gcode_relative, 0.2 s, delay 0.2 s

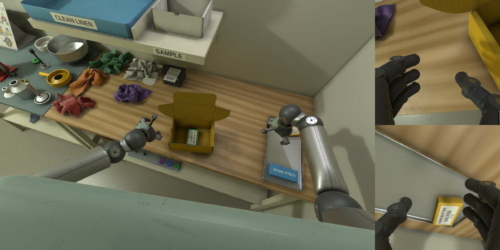R 589 -379 70, 17 -24 -96, 91 42 5, 74, tips 0 -46 145, 23 46 146, 0 45 147, -23 45 147. L 510 243 106, 64 4 -76, -36 -87 -34, 50, tips 0 35 145, 23 -33 147, 0 -33 146, -23 -32 146. Base. Head 8 59. Camera 122 10 839, 51 8 -86, 15 -99 0

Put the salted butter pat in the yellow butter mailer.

T1 G91 G1 X18.4 Y-26.3 Z-4.7 A0.0 B1.8 C-4.1 S74.3
T2 G91 G1 X0.0 Y0.0 Z0.0 A0.0 B0.0 C0.0 S50.3
